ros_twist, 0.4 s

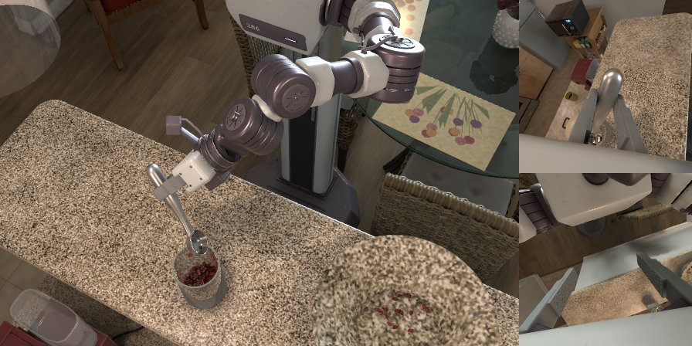R 241 -55 368, -7 18 -98, 5 98 18, 104. L 693 79 217, 44 -61 -66, -87 -12 -47, 26. Camera 1022 496 1058, -44 -28 -85, -47 88 -5

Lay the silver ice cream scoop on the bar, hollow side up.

right_twist: {linear: {x: 0.000, y: 0.000, z: 0.000}, angular: {x: 0.00, y: 0.00, z: 0.00}}
right_gripper: {position: 0.104}
left_twist: {linear: {x: -0.061, y: -0.032, z: 0.010}, angular: {x: 0.00, y: 0.00, z: 0.00}}
left_gripper: {position: 0.000}
